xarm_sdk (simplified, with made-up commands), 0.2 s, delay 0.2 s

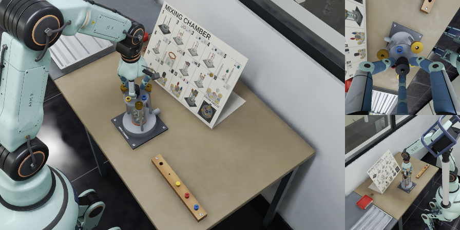R 375 103 210, -1 0 -100, -99 15 1, 35, tips 0 -26 146, 22 13 146, -22 13 147. Base. Camera -9 -684 1235, 33 49 -81, 82 -57 -1
arm.set_servo_cartesian([375.0, 103.3, 209.6, 179.6, -0.1, -98.4])
arm.set_gripper_position(212)
arm.move_thumb(0.0, -26.0, 146.1)
arm.move_index(22.1, 12.6, 146.3)
arm.move_middle(-22.4, 12.6, 146.6)
base.move(0.0, 0.0, 0.0)

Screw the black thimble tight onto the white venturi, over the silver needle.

arm.set_servo_cartesian([375.1, 103.6, 209.5, 179.7, 0.1, -85.3])
arm.set_gripper_position(135)
arm.move_thumb(0.0, -19.1, 146.1)
arm.move_index(15.7, 9.4, 146.4)
arm.move_middle(-15.0, 9.3, 146.7)
base.move(0.1, 0.1, 0.0)
